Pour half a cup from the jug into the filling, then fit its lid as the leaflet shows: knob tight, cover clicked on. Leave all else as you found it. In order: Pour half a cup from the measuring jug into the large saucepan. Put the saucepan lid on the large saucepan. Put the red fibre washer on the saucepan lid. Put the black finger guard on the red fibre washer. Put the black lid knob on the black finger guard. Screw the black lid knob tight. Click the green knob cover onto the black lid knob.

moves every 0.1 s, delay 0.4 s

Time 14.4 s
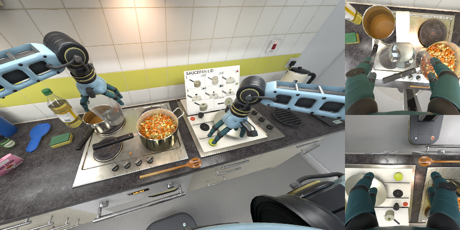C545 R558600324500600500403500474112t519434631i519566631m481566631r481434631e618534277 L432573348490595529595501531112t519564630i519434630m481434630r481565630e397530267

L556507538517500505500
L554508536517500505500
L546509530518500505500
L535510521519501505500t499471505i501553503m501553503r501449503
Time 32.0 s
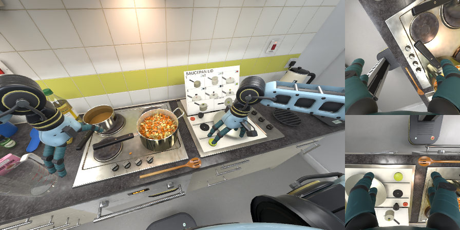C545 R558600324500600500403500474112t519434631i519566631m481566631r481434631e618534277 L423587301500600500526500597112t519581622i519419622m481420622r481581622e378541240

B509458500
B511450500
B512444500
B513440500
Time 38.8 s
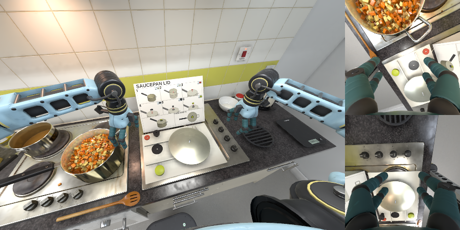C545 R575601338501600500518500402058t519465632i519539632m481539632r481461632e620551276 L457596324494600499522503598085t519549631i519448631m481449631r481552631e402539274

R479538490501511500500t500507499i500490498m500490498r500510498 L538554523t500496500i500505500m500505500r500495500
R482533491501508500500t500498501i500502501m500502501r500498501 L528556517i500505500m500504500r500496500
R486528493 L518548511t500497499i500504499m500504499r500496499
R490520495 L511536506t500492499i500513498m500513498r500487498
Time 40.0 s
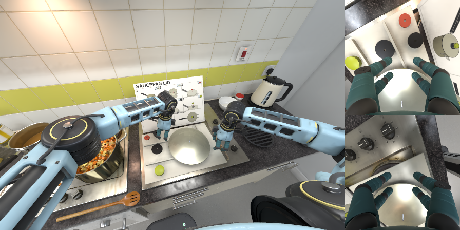C545 R560628331501600500482500402043t519470631i519530631m481530631r481470631e617561281 L489626344490599501519501598042t519529631i519471631m481471631r481529631e444556288

R499498498 L498499498
hold
hold
L498499499
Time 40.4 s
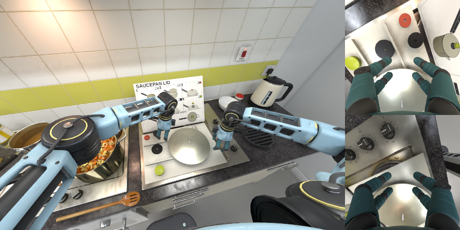C545 R560628331501600500482500402043t519470631i519530631m481530631r481470631e617561281 L489626344489599501519501598044t519530631i519470631m481470631r481530631e444556288

hold
hold
hold
R498508499500500501500 L499508498
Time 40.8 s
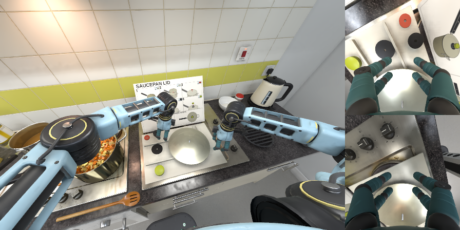C545 R560628331501600500482500402043t519470631i519530631m481530631r481470631e617561281 L489626344489599501519501598044t519530631i519470631m481470631r481530631e443556288

R498517500 L498517499
R497524500 L498523499
R498525500 L499523499
R499523499500501500500 L499521499
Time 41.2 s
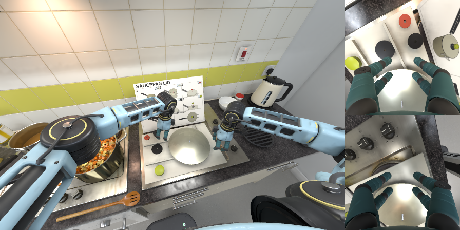C545 R560628331501600500482500402043t519470631i519530631m481530631r481470631e617561281 L489626344489599501519501598044t519530631i519470631m481470631r481530631e443556288

R499520499 L499519498
R499517499 L499516498
R499514499 L499514498
R498509499 L500509498
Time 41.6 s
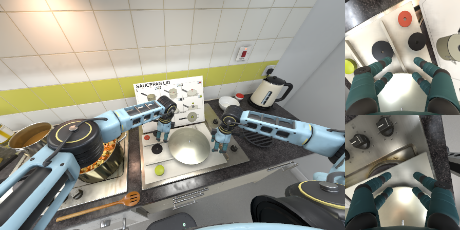C545 R559634331500600500482500402043t519470631i519530631m481530631r481470631e616563282 L489632345489599501519502598044t519530631i519470631m481470631r481530631e445559288

R496504499 L502505498
R494501500 L505501497
R492500500 L506500497
R492500500 L506499497
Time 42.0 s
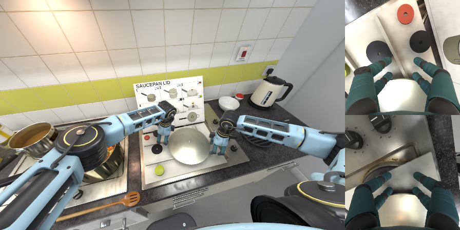C545 R559641331500600500481499402043t519470631i519530631m481530631r481470631e615566283 L489638345489599501519501598044t519530631i519470631m481470631r481530631e446562288

R492500500 L506499497
R493500500 L505499497
R493500500 L505499497
hold
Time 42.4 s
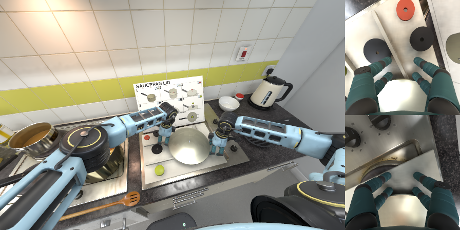C545 R558642331500600500481500402043t519470631i519530631m481530631r481470631e614567284 L490639344489599501519501598044t519530631i519470631m481470631r481530631e448563287

hold
Lr500499500
hold
hold
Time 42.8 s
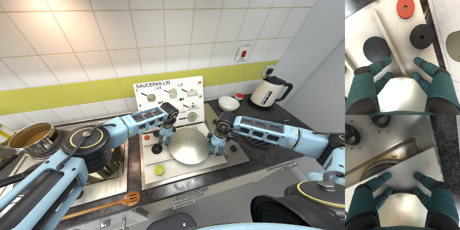C545 R557642332500600500481500402043t519470631i519530631m481531631r481470631e614568284 L490639345489599501519501598044t519530631i519470631m481470631r481531631e449564287

R494493500501500505500 L505493497499500495500r500498500
R494486500502500509500m500499499 L504486497498500491500
R493479499503500513500m500498499 L502480496497500486500m500501500
R491474498503500514500 L500475495497500484500
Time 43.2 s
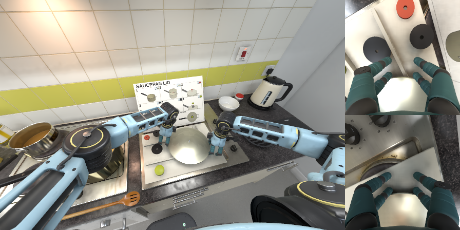C545 R557642332500600500481500402043t519470631i519530631m481531631r481470631e614568285 L490639345489599501519501598044t519530631i519470631m481470631r481531631e449564287

R486468496503501514500r500501499 L496470494497500483500
R481462496503501513500 L492464494497501484500
R476454495502501509500r500502499 L487457494498501487500m500502500
R472448494m500497500 L483451494499502491500r500497499
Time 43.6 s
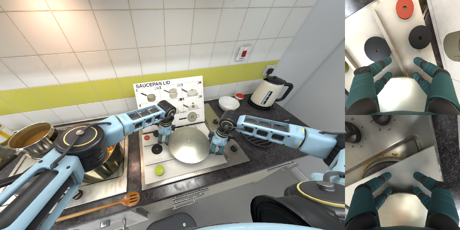C545 R556639331493600501481500402043t519470631i519530631m481531631r481469631e616565282 L490637344495600499519502598044t519530631i519470631m481469631r481531631e445562287

R468445493500501501500r500503500 L479448493
R464445492500501499500r500504500 L475449492500502497500
R459450490m500496500 L469453491499502497500
R452456489500501499500r500505500e476522537 L463459490
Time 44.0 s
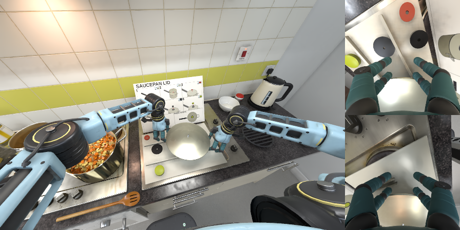C545 R553628331480598504480500402044t519470631i519530631m481531631r481468631e619557278 L487627344512599496519501598044t519530631i519470631m481469631r481531631e432559287

R445467488500502499500m500495500 L456468489499503498500
R440477487r500505500 L451478488m500503500r500497500
R436487486r500506500 L447487488500503499500
R435494486500501500500m500494500 L446494487
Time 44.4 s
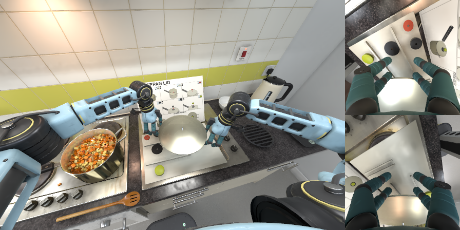C545 R543611329480598505479501402044t519470631i519530631m481532631r481468631e617559282 L478611342516599497520500598044t519530631i519470631m481469631r481531631e420552285

R434497485500502500500r500506500 L445497487r500496500
R434499485m500493500 L446499487499502499500
R434500485r500506500 L445500486m500503499
R434500485501501501500 L445500486499503500500
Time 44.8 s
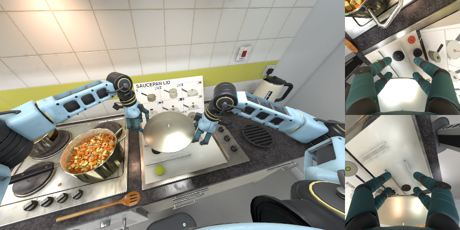C545 R527603325481598505477501403044t519470631i519530631m481532631r481469631e607566295 L462603340517598496522500598044t519530631i519470631m481470631r481531631e408548279

R435501485501502501500m500493499r500507500 L446500487
R435500485 L446500487500503500500r500496499e480497478
R435500486r500508499 L446500487e481498477
R435500486500501501500m500493499 L446500487500502500500r500495499
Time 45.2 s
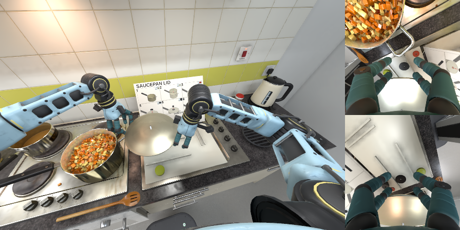C545 R508602321481598505475501403044t519470631i519530631m481531632r481468631e589573307 L443602337517598496523500597044t519530631i519470631m481470631r481531631e397549271

R435500486500502501500m500492499 L446500487500502500500
R435501486 L447501487500502500500
R436501486 L447501487500503500500
R436500486501502501500r500508498 L447501487
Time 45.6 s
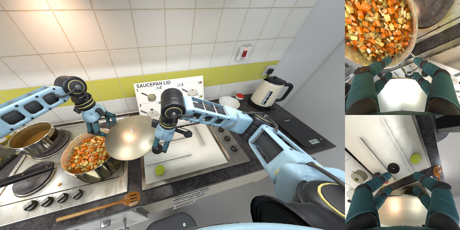C545 R488603316481598506474501404044t519470631i519530631m481531631r481469632e570575314 L424603333517598495525500597044t519530631i519470631m481470631r481531631e390549263

R437500486 L448500488m500504500
R438500487501502501500m500491498 L449500488500502501500r500495500
R443500488 L454500489
R450500489500502501500r500508499 L460500490500502501500m500504500
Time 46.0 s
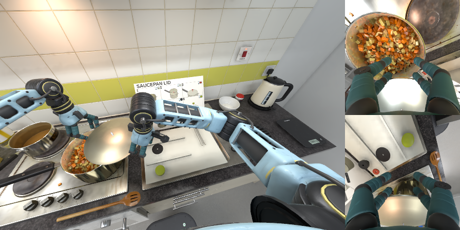C545 R469603312482598506472501404044t519470631i519530631m481531631r481469632e551575315 L405603330518598495527500596044t519530631i519470631m481469631r481531631e385549256

R460499492 L471499492500502500500
R470499494 L481499493
R481499497 L492498495
Rm500491499 L500499497m500504500r500494499
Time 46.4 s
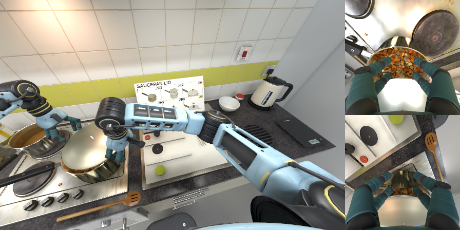C545 R450604308482598507471501404044t519470631i519530631m481531631r481470631e533572312 L386604327517598495528500596044t519530631i519470631m481469631r481531631e383550253

R495499500
hold
Lm500505500
hold
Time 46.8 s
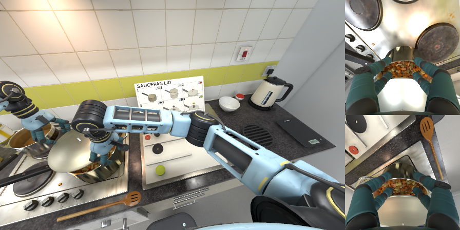C545 R440604306482598507470501405044t519470631i519530631m481530631r481470631e524569308 L376604325518598495529500596044t519530631i519470631m481469631r481531631e384550253

R497503502499501497500 L507501500501501502500m500505499r500494499
R498510504498501493500 L508506503501501506500
R498518506496501488500 L508512506502502509500
R498522508495501485500e473488485 L509516507503502511500
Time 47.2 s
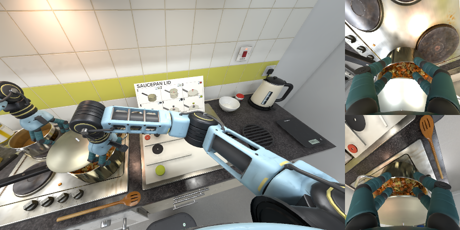C545 R439604305481598507470501405044t519470631i519530631m481530631r481470631e524569308 L375604325517598494529500596044t519530631i519470631m481469632r481530631e383550253

R497521508494501485500m500491500e471485483 L509516506503502511500
R497517506495501487500 L509514504503501509500
R498513504497501491500 L509511502502501506500
R498510502499501495500r500509500 L509510500r500493499
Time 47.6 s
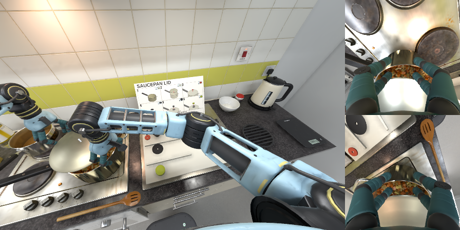C545 R439608306489599504470501405044t519470631i519530631m481530631r481470631e521569307 L375607327511599496530501595044t519530631i519470631m481470631r481530631e383550253

R498509501m500491498 L509510499
R498509501r500509499 L508510499500501501500
R498509501 L508510499
R497509501m500490498 L507510499
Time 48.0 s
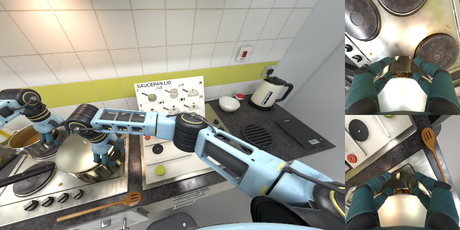C545 R440614308504600499469500405044t519470631i519530631m481530632r481470631e515566302 L375612329500600498530501595044t519530631i519470631m481470631r481531631e384551253

R499507500 L506508499m500506499
R502504499m500490498r500509498 L503504499
R505501498 L500501500
R508500497m500491498 L497499501
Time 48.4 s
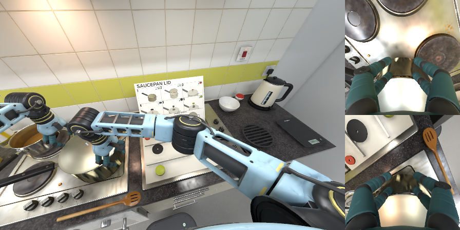C545 R440618308505600499469500405044t519470631i519530631m481531632r481470632e513566301 L375615329499600499530502595044t519530631i519470631m481470631r481530631e383553253

R510498497 L495497502
R510495497m500496499r500503499 L494494502m500503499r500496499
R509488497m500503501r500495501 L495487501m500498500r500502500
R506478498m500507501r500493501e502485506 L497477500m500496501r500505501
